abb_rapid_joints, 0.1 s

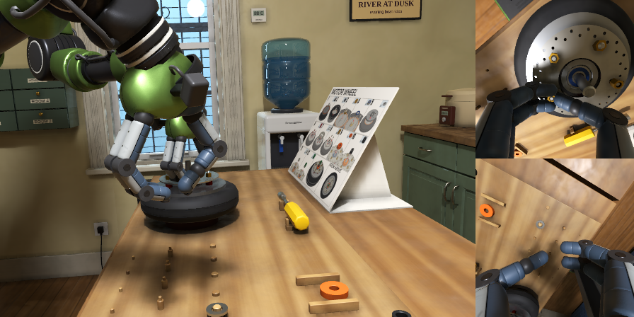R joints 33 -3 107 36 -86 119, 445 -382 169, 0 0 -100, -85 -52 0, 16, tips 0 -17 130, 12 16 131, -12 16 131. L joints -45 12 79 -40 -96 -85, 448 -51 105, -1 0 -100, 61 79 0, 0, tips 0 8 127, 12 -6 129, -12 -5 129. Torso joints 837. Base. Camera 486 -801 284, 7 98 -18, 100 -8 -4
T_ROB_R: MoveAbsJ [33.1,-2.6,107.3,35.5,-85.8,118.8], vmax, fine, tool0;
T_ROB_R: g_MoveTo 15.8;
T_ROB_R: Set_thumb [0.0,-17.2,129.6];
T_ROB_R: Set_index [11.5,15.6,130.6];
T_ROB_R: Set_middle [-11.5,15.7,130.8];
T_ROB_L: MoveAbsJ [-45.3,12.3,78.6,-39.6,-95.8,-84.7], vmax, fine, tool0;
T_ROB_L: g_MoveTo 0.0;
T_ROB_L: Set_thumb [0.0,7.7,127.2];
T_ROB_L: Set_index [11.5,-5.8,129.5];
T_ROB_L: Set_middle [-11.5,-5.0,128.7];
Set_torso [837.4];
Set_base [0.0,0.0,0.0];

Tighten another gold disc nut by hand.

T_ROB_R: MoveAbsJ [33.1,-2.6,107.3,35.6,-85.9,118.8], vmax, fine, tool0;
T_ROB_R: g_MoveTo 16.5;
T_ROB_R: Set_thumb [0.0,-16.7,129.9];
T_ROB_R: Set_index [11.5,15.5,130.7];
T_ROB_R: Set_middle [-11.5,16.0,130.9];
T_ROB_L: MoveAbsJ [-44.7,6.1,86.5,-36.2,-75.1,-113.3], vmax, fine, tool0;
T_ROB_L: Set_thumb [0.0,2.6,124.5];
T_ROB_L: Set_index [11.5,-2.2,127.9];
T_ROB_L: Set_middle [-11.5,-3.1,127.8];
Set_base [-0.1,-0.1,0.0];
